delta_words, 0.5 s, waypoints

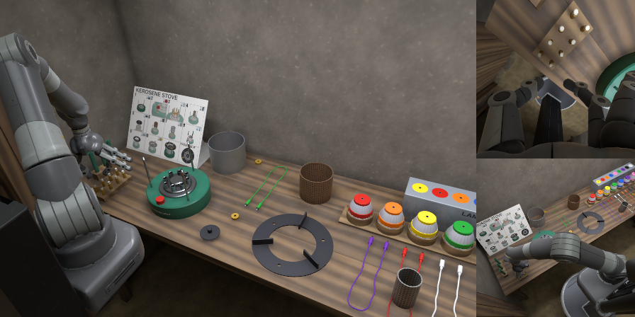R -606 823 1114, 1 100 -1, 98 -1 19, 37, tips 0 -35 176, 30 124 158, 0 25 177, -30 124 157. Base. Camera 1764, -5 58 81, 100 8 0

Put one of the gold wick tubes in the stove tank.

R left 14 down 57 away 6 ccw 5 close 1t500504500i500499501m500503501r500500499
